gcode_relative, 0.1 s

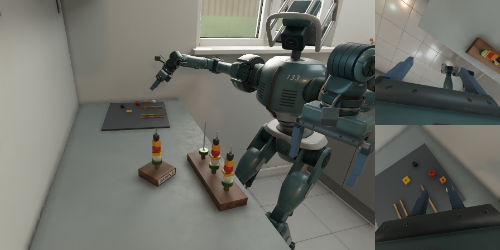R 347 -624 125, 41 -46 -79, -75 -66 0, 44. L 512 381 232, 0 0 -100, 0 -100 0, 110. Base. Camera 989 547 508, -55 -72 -42, -80 59 3

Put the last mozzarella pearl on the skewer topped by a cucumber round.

T1 G91 G1 X-2.6 Y-12.8 Z-18.3 A-0.2 B0.4 C-2.1 S44.3
